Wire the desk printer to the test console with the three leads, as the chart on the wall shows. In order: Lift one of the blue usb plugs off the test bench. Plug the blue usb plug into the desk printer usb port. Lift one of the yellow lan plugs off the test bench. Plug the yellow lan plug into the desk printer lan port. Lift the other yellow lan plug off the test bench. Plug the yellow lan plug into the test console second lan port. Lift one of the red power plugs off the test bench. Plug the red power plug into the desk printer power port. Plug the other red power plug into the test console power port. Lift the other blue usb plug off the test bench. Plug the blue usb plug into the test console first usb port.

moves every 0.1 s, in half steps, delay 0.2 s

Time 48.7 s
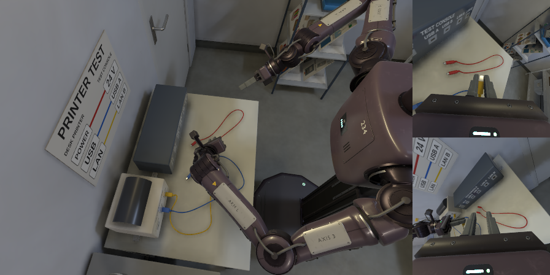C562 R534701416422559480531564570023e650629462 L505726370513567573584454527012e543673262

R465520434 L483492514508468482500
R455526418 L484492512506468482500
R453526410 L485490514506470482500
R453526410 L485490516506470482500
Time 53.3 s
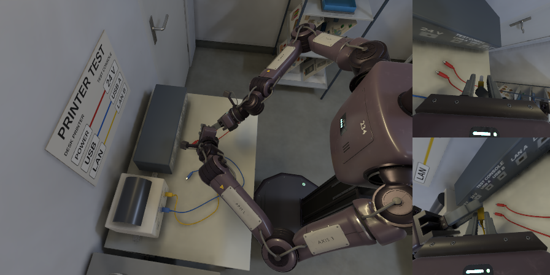C562 R499723376422559480531564570014e599672455 L494721380484557581526423559026e550685263

R502502510506498499500 L516466443499496504495
R502508528512496497500 L517470439494492508500
R503514551519492494500 L520482442490486510500
R504518571525490492500 L517494449487480515500
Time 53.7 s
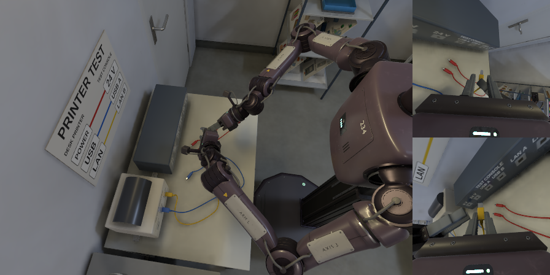C562 R499723378422560481531562572014e599672455 L496716371482557580526424559026e553684255

R503522579529490491500 L521504454486478518500
R502524584531488491500 L521504454486476518500
R502524584533488491500 L520504452484476518500
R502522584533488491500 L520504452484476518500
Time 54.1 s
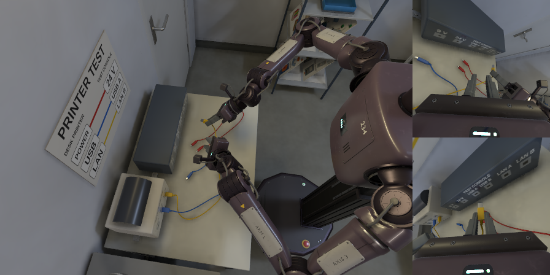C562 R499727392427567487528547584014e602667459 L500714359466561571525433570021e559684244

R502520584531490491500 L520504452486476518500
R502522584531490491500 L519502455486478518500
R501524578531490491500e497486503 L516500464487482513500
R495524571527490492500 L513500475492488508500
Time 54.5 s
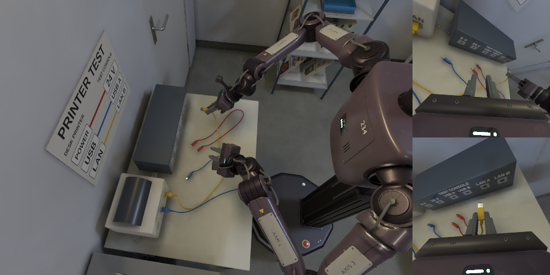C562 R499732411432574498523523595014e604663461 L504715349445563555519445581021e565683236

R486530556521492493500 L507500484495494505500
R477538536514496497500
R471534517506498499500
R469522507
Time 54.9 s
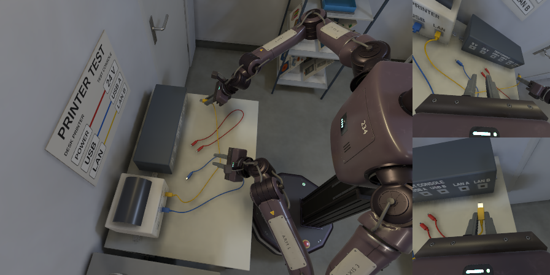C562 R498739426437577508516503599014e604662461 L506715343436562545514452587021e567682234

R474512504
R484502502 L504498499
R492498500
hold
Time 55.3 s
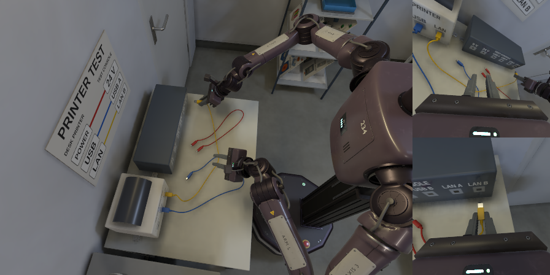C562 R491745429437577509515500599014e598665458 L506715343436562545514452587021e567682234

hold
hold
R498496500
R492496500
R482496500500498500500
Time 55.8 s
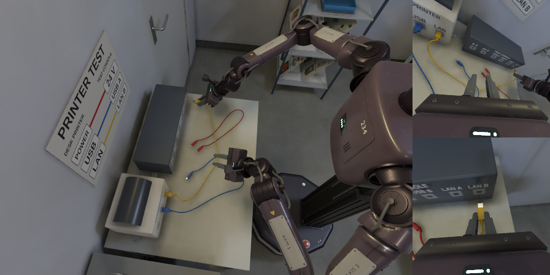C562 R489745429437577509515500599014e598665458 L506715343436562545514452587021e567682234

R476496501
R474496502502498498500
R476496501
R480496500
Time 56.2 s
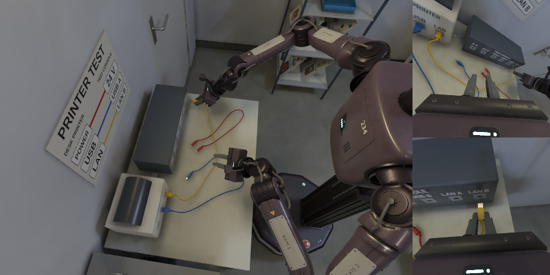C562 R486745430437577509514500599014e595666456 L506715343436562545514452587021e567682234

R486498501
R490496500
R490496500
hold
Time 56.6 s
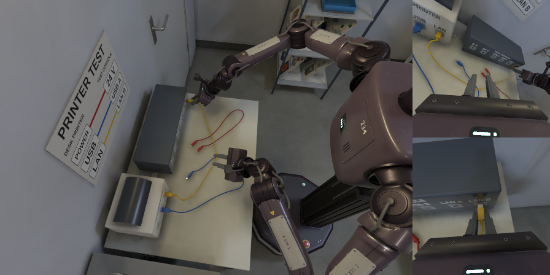C562 R481745431438578509514499599014e591666454 L506715343436562545515452587021e567682234

hold
hold
hold
R496496501500500500500
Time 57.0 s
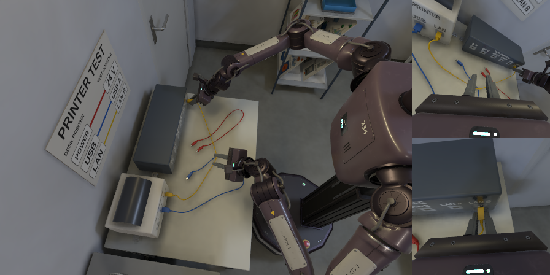C562 R480745431439578509514499599014e590666453 L506715343436562545515452587021e567682234

R492496500500500498500
R486496501500500498500
R478496503
R474496504
R476496503
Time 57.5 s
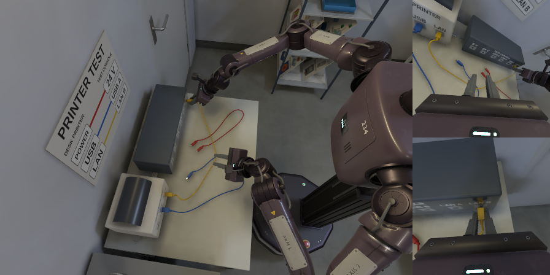C562 R480744431440580509513499599014e589666453 L507715343436562545515452587021e567682234

R484496502
R490496502
R496496501
R502496500
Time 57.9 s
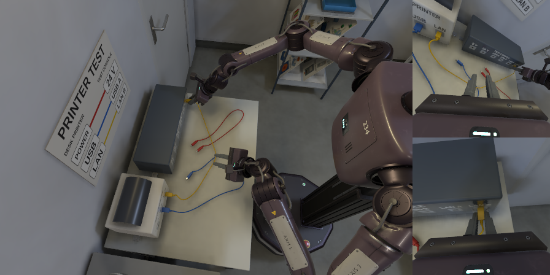C562 R479744431441580508513499599014e587666451 L507715343436562545515452587021e567682234

hold
R502496498
hold
hold
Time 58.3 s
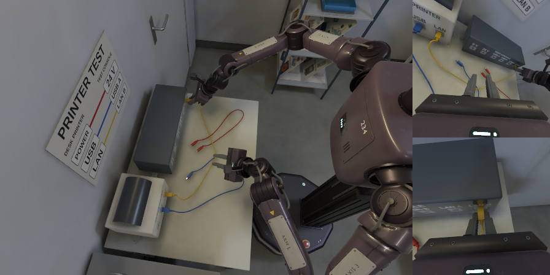C562 R479744431440580509513499599014e588666452 L506715343436562545514452587021e567682234

R502496498500500500512
hold
hold
hold
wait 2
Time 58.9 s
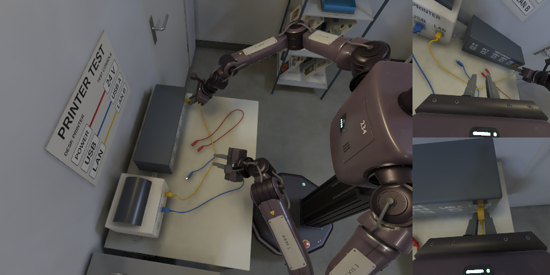C562 R479744431440580509514499599014e588666452 L506715343436562545514452587021e567682233

L502500498502498500500
R508494498 L502496489504496499500
R514482499 L505492476506494499500
R526460496 L507488457511488495500
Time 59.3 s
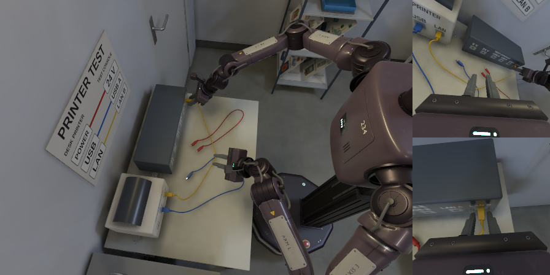C562 R479744431440580509514499599026e589666452 L506715343436562545514452587021e567682233

R537446490500498500500 L510484442517482492500
R538444477502492500500 L510480434519478492500
R532454462502486498494 L510482436519480492500
R520476442501476496500 L506488454515486495500
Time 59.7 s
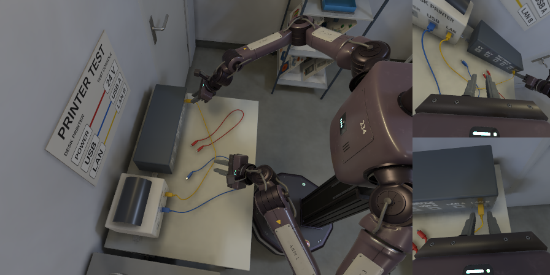C562 R484737430440579508513499599026e593663456 L507713335434561544504444583021e573678226

R510496428501468494500 L502492471508490498500
R507506423503466493500 L499496486504496499500
R507506421503464493500
R509506420501464494500
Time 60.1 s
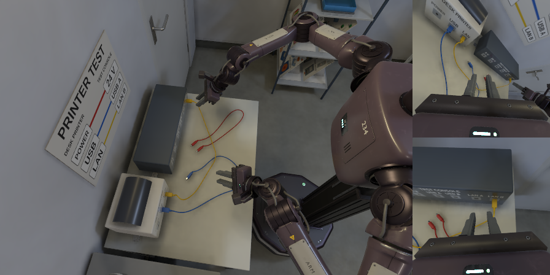C562 R489731418442581499496498600025e594661457 L508710324431559543492436576021e580671218

R511508420501464494500e465498479
R509508420503464493500e459498474
R507504423503464493500
R509506422500464492500
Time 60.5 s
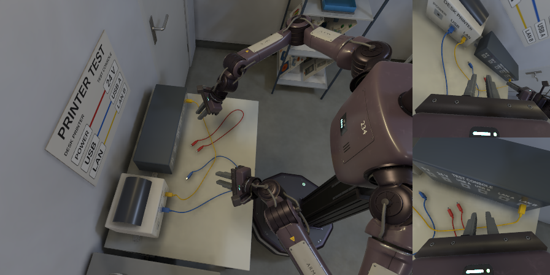C562 R490733401448584485468498595020e587662453 L508710324431559543492435576021e580670218

R510508424501464494500
R509514430503468493500
R507522439501472496500
R501536459500482498500
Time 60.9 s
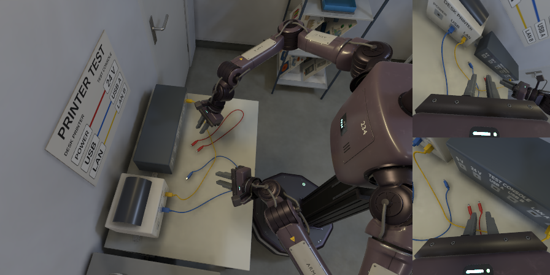C562 R491735383458587473443499582020e579662447 L508710323431559543492435576021e580670218

R497546478500492498500
R497538488
R499526494
L504498501
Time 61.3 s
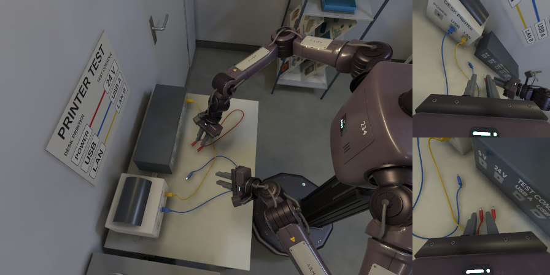C562 R491743373465588468432500573020e573665440 L508710323431559543492435576021e580670218

R502502502
hold
hold
hold
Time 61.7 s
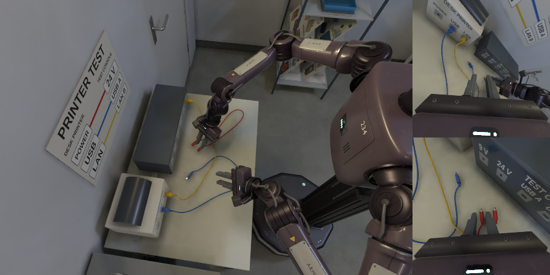C562 R491746373465588468432500573020e573667439 L508710323431559543492435576021e580670218

R502498500
R502502498
R499508496
R497516495
R492524492
R490530490502498500500
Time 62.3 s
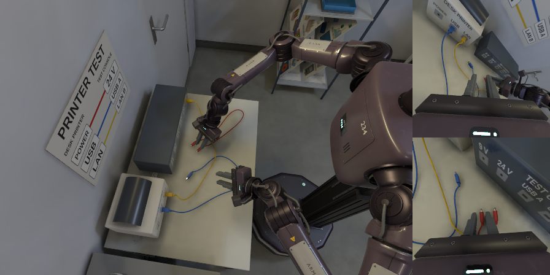C562 R490747372465588468432500573020e573667438 L508710323431559543492435576021e580670218

R492528490
R494520493
R497512497
R500504498
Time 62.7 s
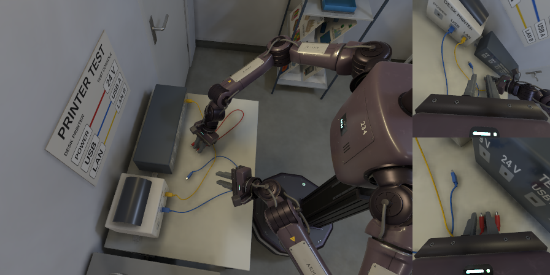C562 R488754370466589468431500573020e570670434 L508710323431559543492435576021e580670218

hold
hold
R502498502500502500480
hold
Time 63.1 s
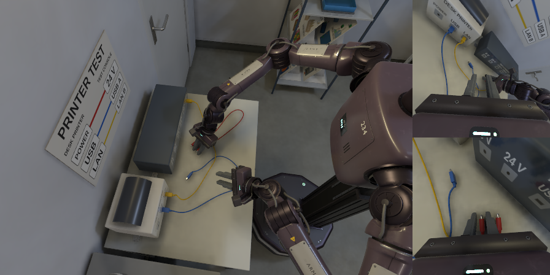C562 R487756369466589468431500573020e570670432 L508710323431559543492435576021e580670218

hold
hold
hold
hold
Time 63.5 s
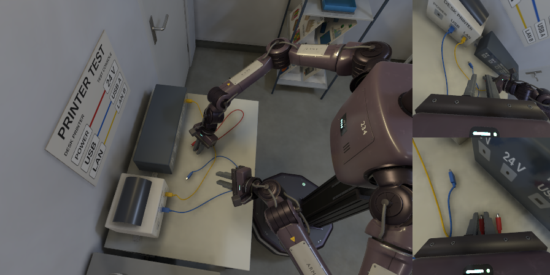C562 R487756369466589469432500573011e570670432 L508710323431559543492435576021e580670218

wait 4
R503498503
hold
hold
hold
R501496494 L497504503
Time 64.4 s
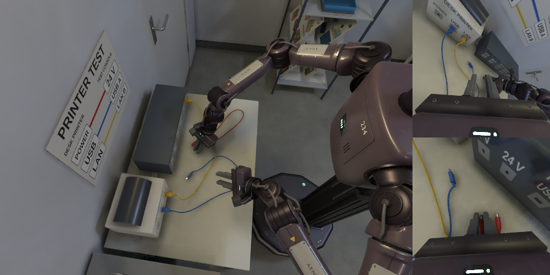C562 R487756370466589469432500573010e570670433 L508710323431559543492435576021e580670218

R497492488 L491508506
R491488477 L482516512500498500500
R486486464 L475522518
R483486453 L472524521
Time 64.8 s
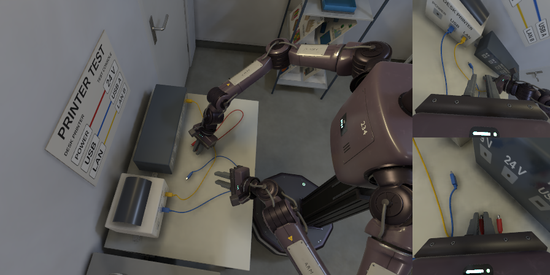C562 R486755368466589469432500573010e569670432 L507711324431559543492435576021e580671219

R483484451 L471524519
R486472456 L480518513
R491458467 L490508508
R496440484 L497502507
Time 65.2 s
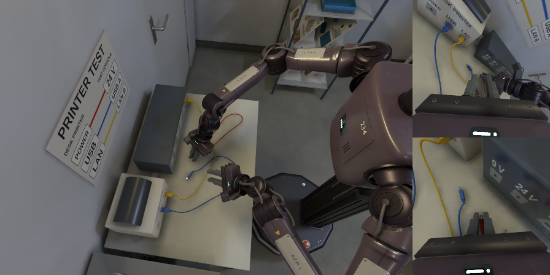C562 R482752358466589469432500573010e564670424 L500717328431559542491435576021e576678224

R503430493498500500500
R505432495494502499500
R506444490488506494500
R507462484484512491500
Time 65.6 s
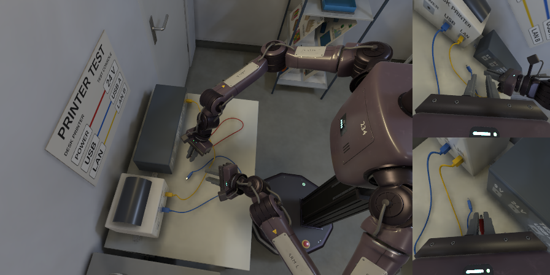C562 R481739354466588468432500573010e562665423 L499718329431559542491435576021e575679225

R507478478477518489500
R511486475473520488500
R511484475473520488500
R510486473473520488500
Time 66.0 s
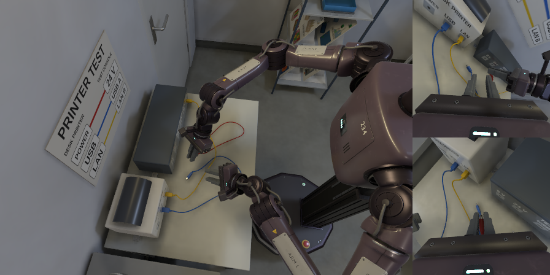C562 R482731350468585459441516579010e562664425 L499718329431559542491435576021e575679225

R508484474473520488500
R508486474473520488500
R508486474471520488500
R509484475471520490500
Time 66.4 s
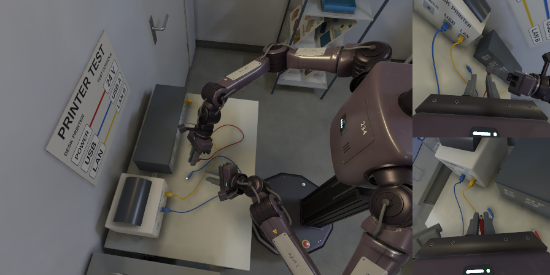C562 R484728344468578447456538582010e565669426 L499718329431559542491435576021e575679225

R509484475473520490500
R508484474473522488500
R508484474473520488500
R509484475473520488500
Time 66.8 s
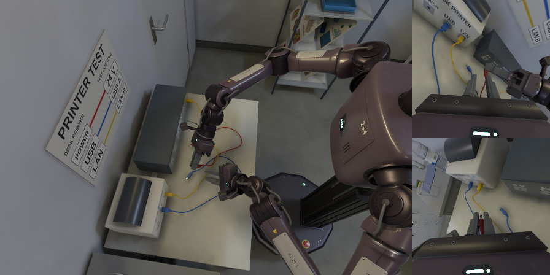C562 R485725338466569436474558577010e569675427 L499718329431559542491435576021e575679225

R508486480475518489500
R507490486482512492500
R504492491489508496500
R503494495494504499500
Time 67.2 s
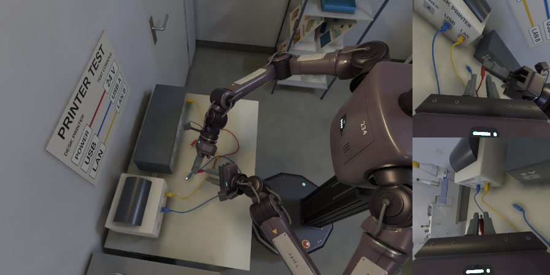C562 R486722332462559429490574567010e573681427 L499718329431559542491435576021e575679225

hold
hold
hold
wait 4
L499502504
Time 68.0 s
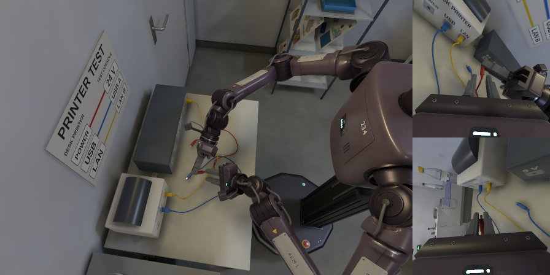C562 R486722332461557428492576564010e574683427 L499718329431559542491435576021e575679225

L494504508498502500500
L487510513498502502500
L481514517
L481514515
L484512512
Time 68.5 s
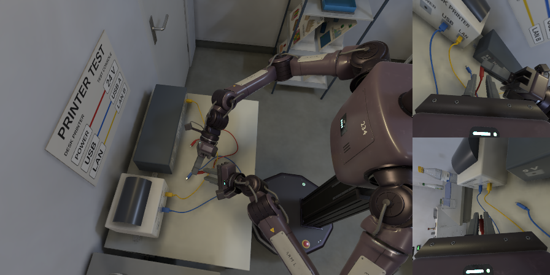C562 R486722332461557428492576564010e574683427 L497719331431559543493436576021e574681227

L492508508
L497504505
hold
hold
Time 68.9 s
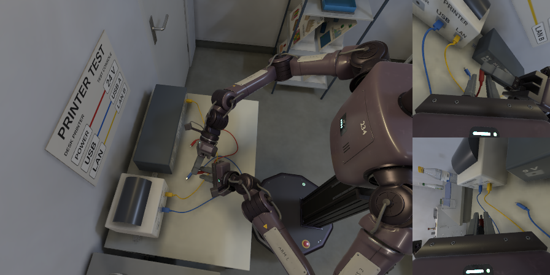C562 R486722332461557428492576564010e574683427 L493722333431558543493436576021e572683230

L500498502500500500479
hold
hold
L502498500
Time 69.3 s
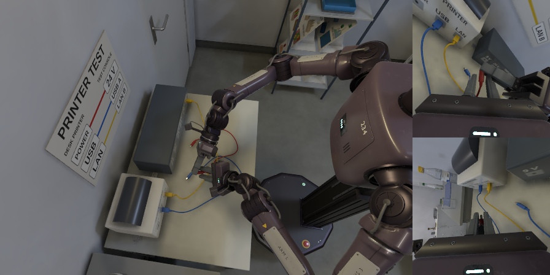C562 R486722332461557428492576564010e574683427 L492723334431559543493436576021e572683231

hold
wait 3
R502500502500500500515
hold
hold
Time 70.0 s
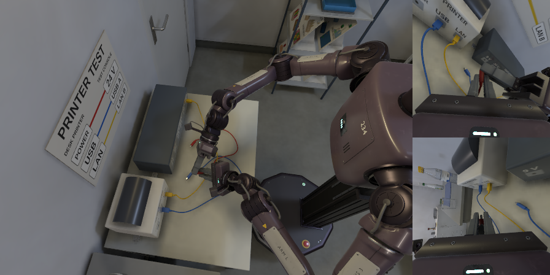C562 R486722332461557428493576564010e574683427 L492723333431559543493436576010e572683231

hold
hold
hold
R505494503
R508490510
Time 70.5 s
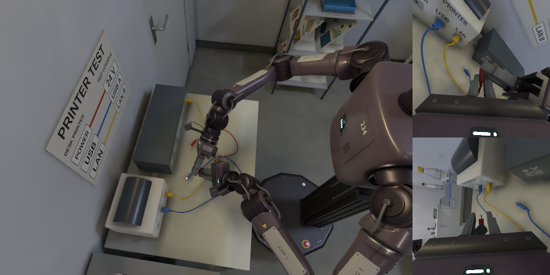C562 R486722332461557428493576564025e574683427 L492723333431558543493436576010e572683231

R515480523
R523470540 L502500498498502500500
R527468547505500503495 L498502484492504502500
R527478547512498506500 L492504463484506502500
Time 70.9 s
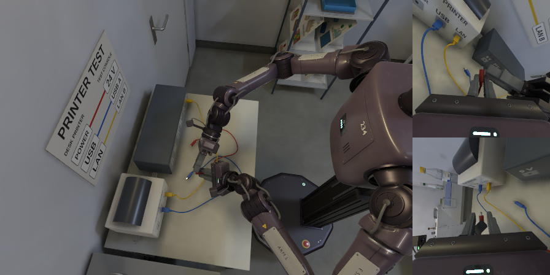C562 R488719335460557428493576564025e575683430 L492723333431559543493436576010e572683231

R519490539519496510500 L485508442475508499500
R513508530524496515500 L479512425469510499500
R510518524529496518500 L475514415465510500500
R509520523531496518500 L475514415465510500500
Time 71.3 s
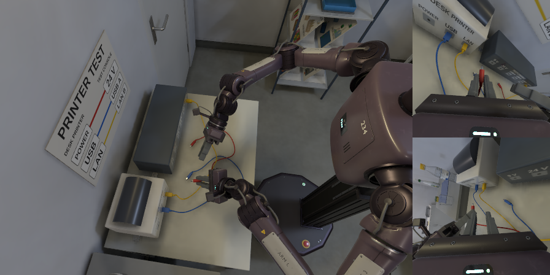C562 R493715345458562433487568572020e580679438 L489725324433564537497448585010e572680228

R509518523529496518500 L477512415465512500500
R510518524529496518500 L477512417465512500500
R510518524531496518500 L477512417465512500500
R508518525529496518500 L475512417465512500500
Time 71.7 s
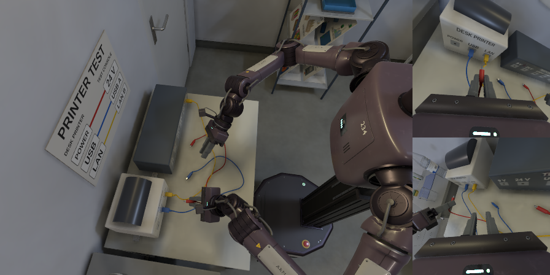C562 R495720350451569447476548584020e581677441 L483728304436572525505472596010e572673223

R507520523529496518500 L476518428469510501500
R510518524531496518500 L476530446478506501500
R510516524529496518500 L475542469486504501500
R507516523526496517500 L474552492
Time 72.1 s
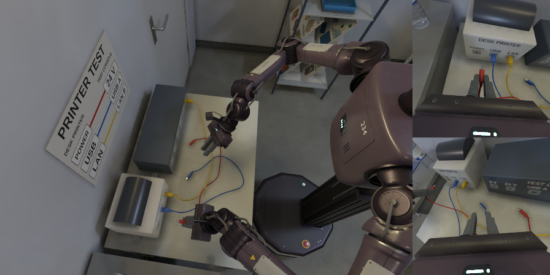C562 R496725355442572461468524592020e582676443 L477732288437577512514496599010e572669221

R506512519522496514500 L474548504498500500500
R505506513514498509500 L473536506
R504504507510498506500 L477520505
L485506505
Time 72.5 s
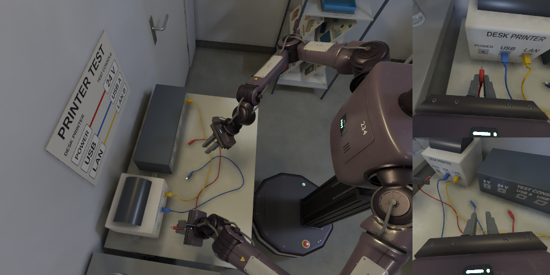C562 R497728359435571473464503593020e584675444 L471743285437577509515500599010e570673225

R502498502 L493498504
L498496500
hold
hold
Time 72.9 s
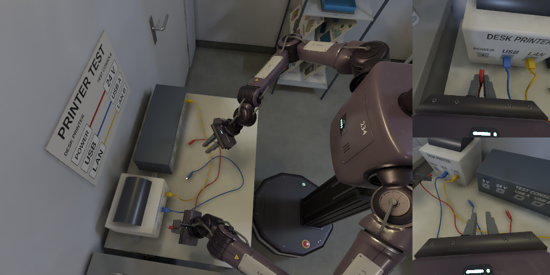C562 R497728360434571475463499593020e584675444 L467745286437577509515500599010e567675228

hold
L498498502
L493498504
L484498504
L479496505
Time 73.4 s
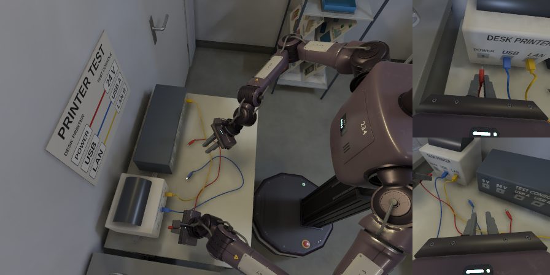C562 R497728360434571475463499593020e584675445 L467745286437577509515500599010e567675228

L477496505
L479498505
L482498504
L486498503
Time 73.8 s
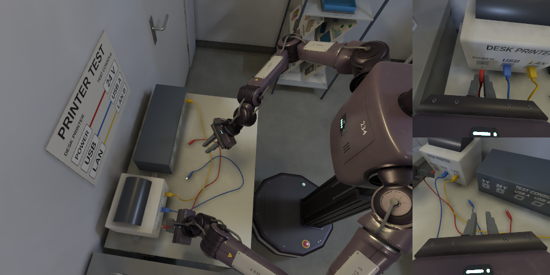C562 R497728360434571475463499593020e584675444 L461745287437577509515500599010e564676231

L490496502
L490496502
hold
hold
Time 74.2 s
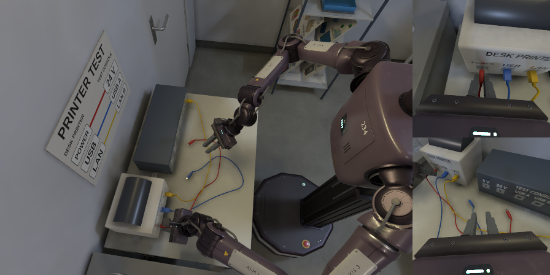C562 R498728360434571474463499593020e584675444 L459745287438578509515500599010e562676233

L490498502501500504500
L486498503
L482498504
L479498505
